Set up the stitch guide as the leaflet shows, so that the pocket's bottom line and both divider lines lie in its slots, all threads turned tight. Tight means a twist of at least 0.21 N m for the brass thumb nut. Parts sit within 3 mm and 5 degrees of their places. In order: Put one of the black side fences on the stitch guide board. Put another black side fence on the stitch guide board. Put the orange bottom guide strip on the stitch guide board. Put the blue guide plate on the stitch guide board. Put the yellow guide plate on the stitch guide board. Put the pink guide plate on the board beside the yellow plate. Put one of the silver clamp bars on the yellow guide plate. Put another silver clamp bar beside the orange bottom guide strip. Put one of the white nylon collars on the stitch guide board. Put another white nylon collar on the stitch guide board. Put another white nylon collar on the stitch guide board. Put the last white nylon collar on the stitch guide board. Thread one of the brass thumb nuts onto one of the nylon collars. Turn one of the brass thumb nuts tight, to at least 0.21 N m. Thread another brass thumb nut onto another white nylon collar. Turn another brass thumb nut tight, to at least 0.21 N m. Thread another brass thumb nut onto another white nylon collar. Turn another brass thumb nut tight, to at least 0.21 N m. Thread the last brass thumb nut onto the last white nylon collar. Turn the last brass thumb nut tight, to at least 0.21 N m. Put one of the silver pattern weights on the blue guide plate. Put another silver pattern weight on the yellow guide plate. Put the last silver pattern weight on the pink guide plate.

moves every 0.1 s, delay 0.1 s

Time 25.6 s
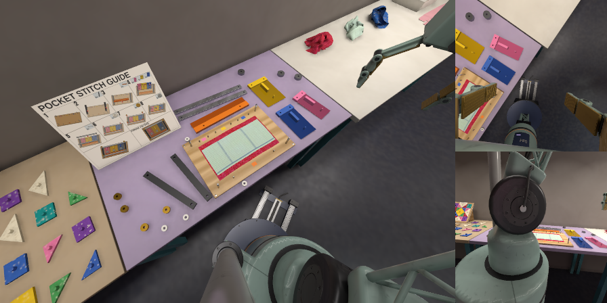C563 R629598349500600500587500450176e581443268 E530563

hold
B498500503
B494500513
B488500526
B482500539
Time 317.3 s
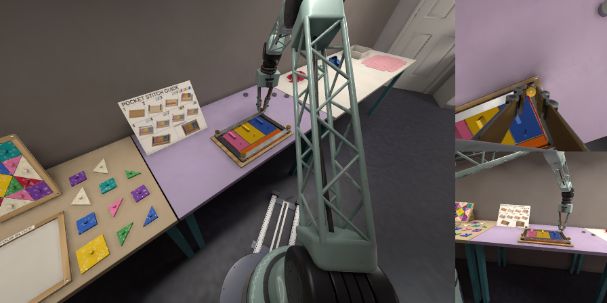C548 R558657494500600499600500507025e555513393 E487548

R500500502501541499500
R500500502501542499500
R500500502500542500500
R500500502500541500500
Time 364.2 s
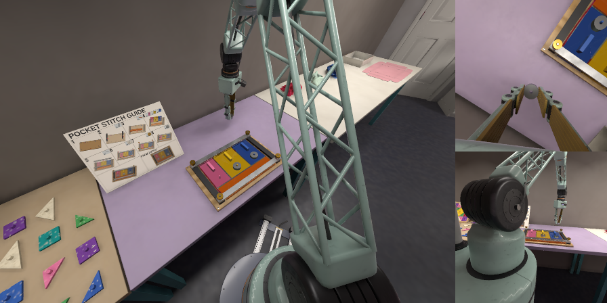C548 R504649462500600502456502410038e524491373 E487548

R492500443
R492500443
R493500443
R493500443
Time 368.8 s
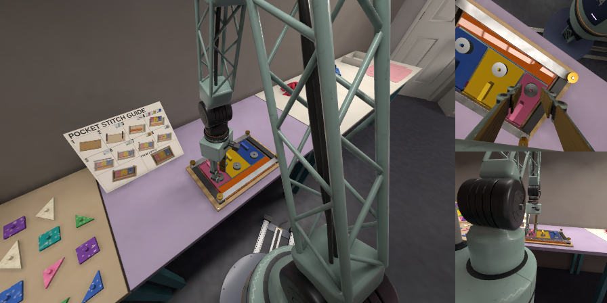C548 R491658362500600500456500410054e508463332 E487548

R500449500500500500540
R500449500499500500540
R500453500499500499540
R500460500499500499540
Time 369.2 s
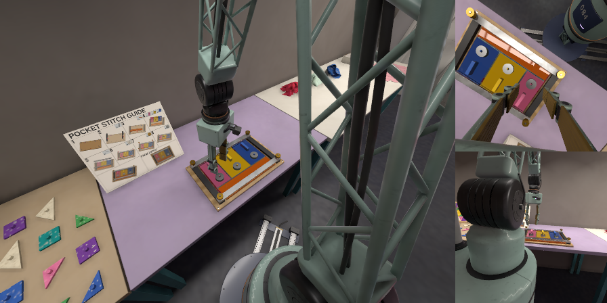C548 R491638363500600501456500410076e518451313 E487548

R500471500499500500527
R500481500
R500491500
hold
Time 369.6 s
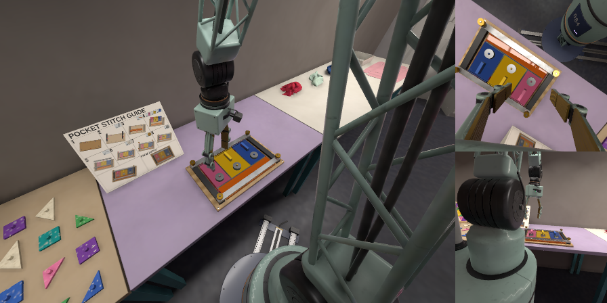C548 R491626363500600500456500410110e524446302 E487548

hold
hold
hold
hold
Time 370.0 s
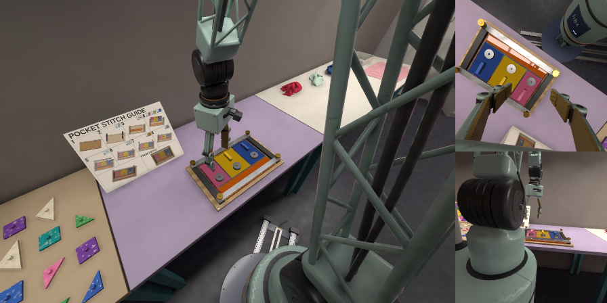C548 R491626362500600500456500410110e524446302 E487548

hold
hold
hold
hold
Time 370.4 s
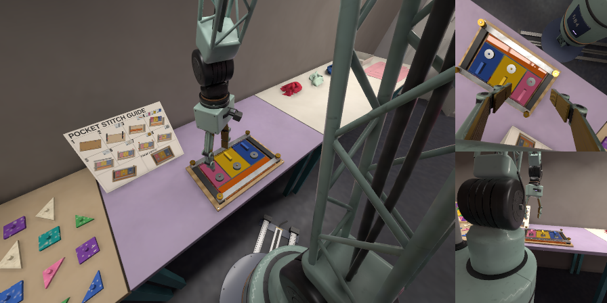C548 R491626362500600500456500410110e524446302 E487548

hold
hold
hold
hold
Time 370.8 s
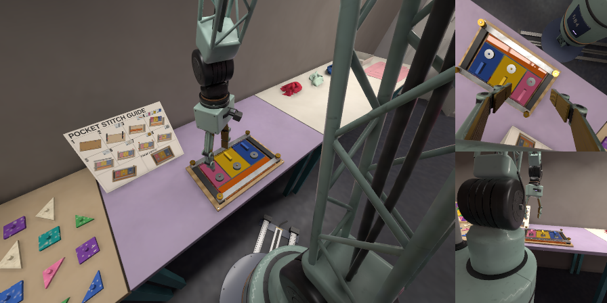C548 R491626363500600500456500410110e524446302 E487548

done
